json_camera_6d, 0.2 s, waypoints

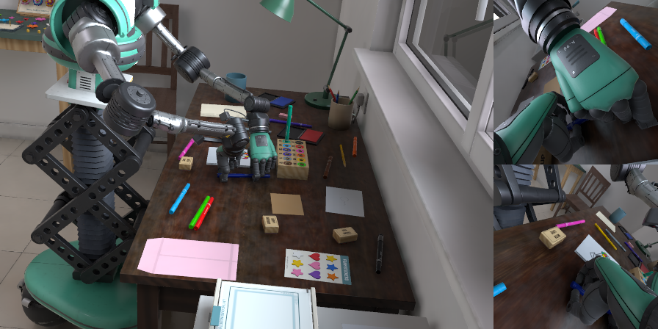R -73 43 1668, -8 89 44, -17 -45 88, 4, tips 18 33 104, 18 60 105, 6 44 71, -10 40 64, -21 39 57. L 25 44 1681, -6 89 46, -20 -46 86, 1, tips 19 -35 106, 20 -56 108, 7 -45 62, -10 -43 56, -22 -42 51. Base. Camera 780, 8 -89 -44
{"right": {"position": [-0.073, 0.043, 1.668], "rotation": [-0.982, 0.000, -0.186, -0.167, -0.449, 0.878], "gripper": 0.004, "thumb": [0.018, 0.033, 0.104], "index": [0.018, 0.060, 0.105], "middle": [0.006, 0.044, 0.071], "ring": [-0.010, 0.040, 0.064], "little": [-0.021, 0.039, 0.057]}, "left": {"position": [0.025, 0.044, 1.681], "rotation": [-0.977, 0.040, -0.210, -0.204, -0.461, 0.864], "gripper": 0.001, "thumb": [0.019, -0.035, 0.106], "index": [0.020, -0.056, 0.108], "middle": [0.007, -0.045, 0.062], "ring": [-0.010, -0.043, 0.056], "little": [-0.022, -0.042, 0.051]}, "base": [0.000, 0.000, 0.000]}

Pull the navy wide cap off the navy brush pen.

{"right": {"position": [-0.073, 0.044, 1.669], "rotation": [-0.982, 0.000, -0.186, -0.167, -0.449, 0.878], "gripper": 0.000, "thumb": [0.019, 0.039, 0.103], "index": [0.019, 0.055, 0.104], "middle": [0.006, 0.044, 0.068], "ring": [-0.010, 0.040, 0.061], "little": [-0.020, 0.039, 0.055]}, "left": {"position": [0.025, 0.045, 1.681], "rotation": [-0.977, 0.040, -0.210, -0.205, -0.462, 0.863], "gripper": 0.000, "thumb": [0.020, -0.043, 0.102], "index": [0.021, -0.047, 0.103], "middle": [0.007, -0.044, 0.063], "ring": [-0.010, -0.043, 0.056], "little": [-0.021, -0.041, 0.051]}, "base": [0.000, 0.000, 0.000]}
